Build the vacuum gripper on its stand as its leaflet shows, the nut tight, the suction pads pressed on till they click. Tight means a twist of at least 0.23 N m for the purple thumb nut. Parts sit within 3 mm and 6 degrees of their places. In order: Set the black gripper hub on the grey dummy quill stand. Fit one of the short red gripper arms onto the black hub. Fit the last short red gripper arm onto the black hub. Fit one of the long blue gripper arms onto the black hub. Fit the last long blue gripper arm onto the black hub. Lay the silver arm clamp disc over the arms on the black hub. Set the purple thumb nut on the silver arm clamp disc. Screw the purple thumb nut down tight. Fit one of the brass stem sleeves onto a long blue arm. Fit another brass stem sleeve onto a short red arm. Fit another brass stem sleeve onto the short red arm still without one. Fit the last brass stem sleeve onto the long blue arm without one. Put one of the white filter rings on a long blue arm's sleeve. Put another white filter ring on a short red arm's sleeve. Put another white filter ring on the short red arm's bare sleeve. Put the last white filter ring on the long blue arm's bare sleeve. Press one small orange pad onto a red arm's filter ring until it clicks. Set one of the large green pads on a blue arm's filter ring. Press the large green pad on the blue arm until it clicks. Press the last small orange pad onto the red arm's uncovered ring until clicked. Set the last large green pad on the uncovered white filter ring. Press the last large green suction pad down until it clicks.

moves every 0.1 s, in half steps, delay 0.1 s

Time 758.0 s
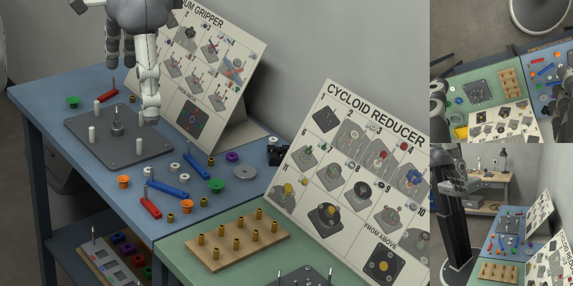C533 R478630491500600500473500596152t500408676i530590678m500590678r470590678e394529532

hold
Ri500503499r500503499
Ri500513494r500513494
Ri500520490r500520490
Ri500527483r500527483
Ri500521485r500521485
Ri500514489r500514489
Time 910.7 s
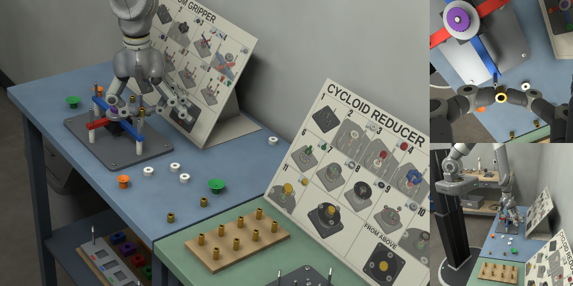C533 R468708594506600500599494511010t500481657i530608670m500515660r470606672e421550597

R498504499499500502500
R500500500
hold
hold
R500502500
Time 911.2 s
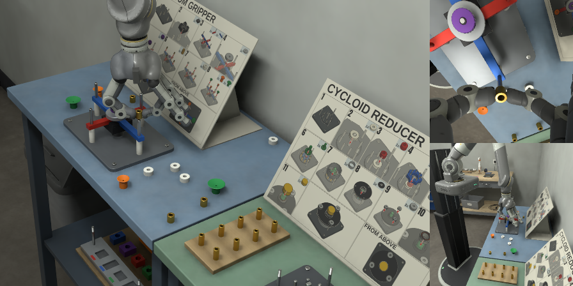C533 R467709594505600500599495511010t500481657i530608670m500515660r470606672e422551597

hold
R500504500
hold
R500506500
R500508500
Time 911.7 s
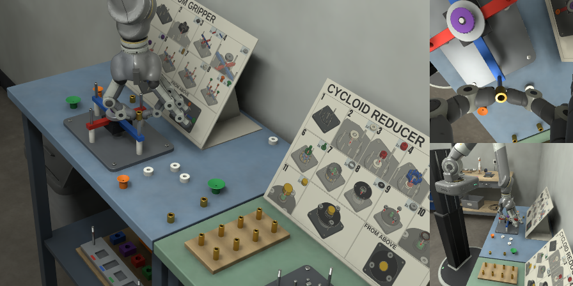C533 R467710594505600500599495511010t500481657i530608670m500515660r470606672e423551598

R500510500
R501510498
R501510498
R500510500
R500510500t500503499i500499500m500494497r500502499
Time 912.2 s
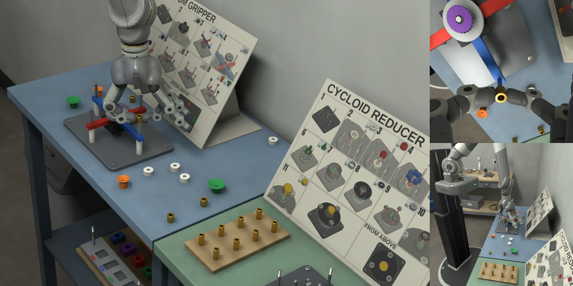C533 R467713594505600500599495511010t500481657i530608670m500515660r470606672e425553597

R500510500t500502499m500496498
R500510500i500501499r500504497
R500510500i500498501r500504497
R500510500
R501510498r500499500
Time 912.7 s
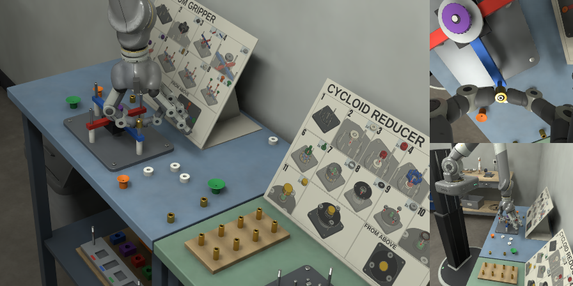C533 R467716594505600500599495511011t500481658i530607670m500516660r470609670e427555597

R501508498
R500508500i500499500r500497502
R500510500r500496502
R500512500i500498501
R500510500
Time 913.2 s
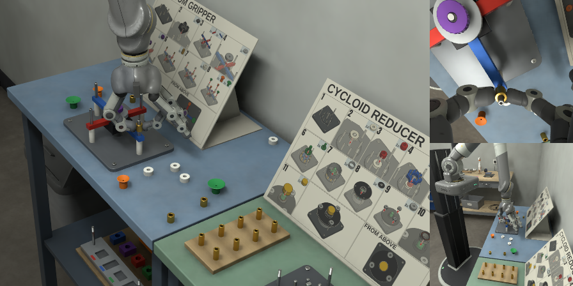C533 R467718594505600500599495511011t500481657i530604672m500516660r470607671e430556597

R500508500r500498501
R500508500
R500510500
hold
hold
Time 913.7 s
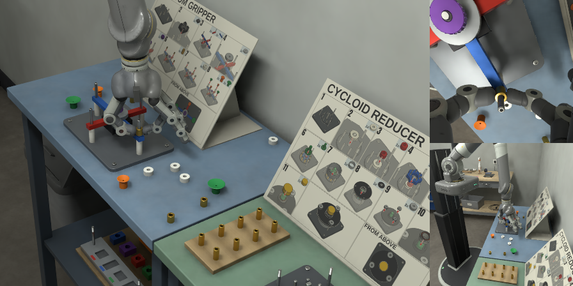C533 R467721594505600500599495511011t500481657i530603673m500516660r470603672e432558596

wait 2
Rt500501500m500498499
Rt500501500m500499500
Rt500499500m500501500
R501496498t500497500m500503500
R501480498500498500500t500496500m500504500
R502462492500494500500t500496500
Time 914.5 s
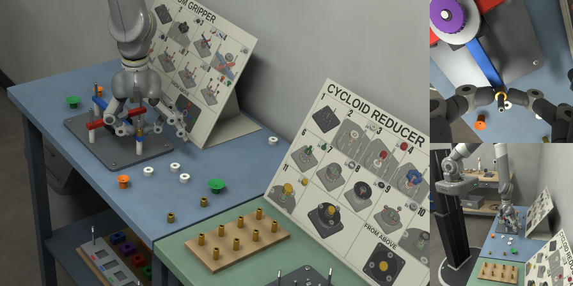C533 R467720593505600500599495511016t500479658i530603673m500518660r470603672e432558596

R509464470500478500500i500504498m500503500r500504498e486474477
R520476444500462500500t500499500i500513492r500513492e510482452
R530492424500450500500i500515490r500516489e533492431
R532504417500442500500i500513490m500501500r500514489e545500415
R533510412500438500500i500510492r500510492
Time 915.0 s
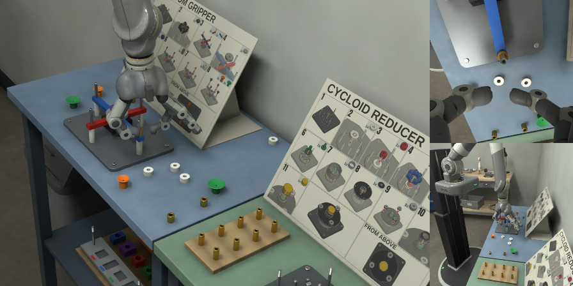C533 R472714580505600502590495543022t500476658i530616665m500521660r470616664e432553586

R535510409500438500500i500507494
R537512405500436500500r500504497
R538516404500434500500i500501499
R537520405500434500500i500503497
R537522405500434500500
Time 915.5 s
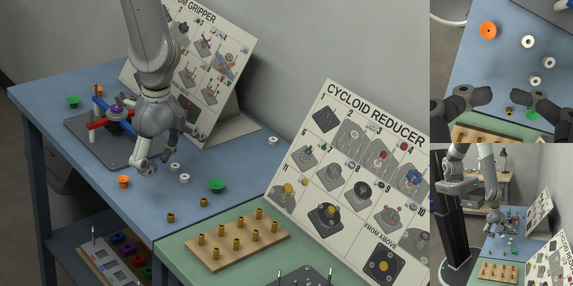C533 R482718555503600504548495588022t500476658i530622660m500522660r470625657e444556559

R533524415500440500500
R527526430500452500500
R518528452500468500500
R510526476500482500500i500504496
R505518491
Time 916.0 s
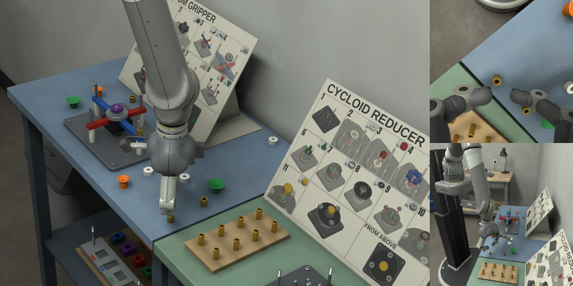C533 R489725536500600505504495600022t500476658i530622659m500522660r470625657e450565539

hold
hold
hold
hold
R498514499
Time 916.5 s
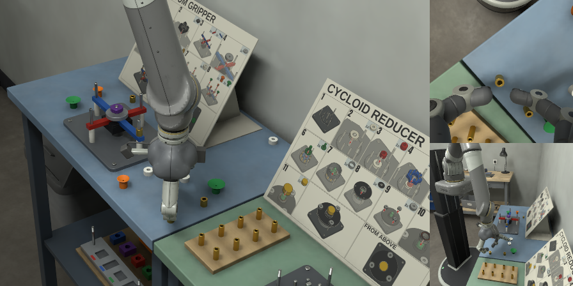C533 R489727535500600505503495600022t500476658i530622659m500522660r470625657e451567538

R498530499
R498538499
R500536500
R499528502
R500518500
